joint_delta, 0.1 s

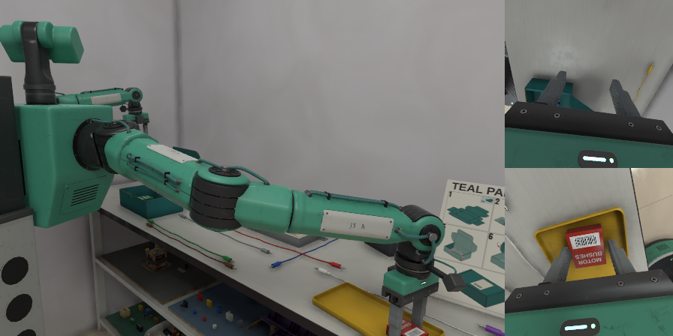R joints 105 117 -110 55 88 -82 -115, 81 -944 809, 0 1 -100, -82 58 1, 58. L joints 102 33 -93 61 96 -93 -84, 762 284 1044, 8 -3 -100, 92 -38 9, 68. Torso joints 565. Base. Camera -639 -919 1254, 90 39 -19, 40 -92 1

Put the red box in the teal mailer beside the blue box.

R500499499499500500500497 B500500500
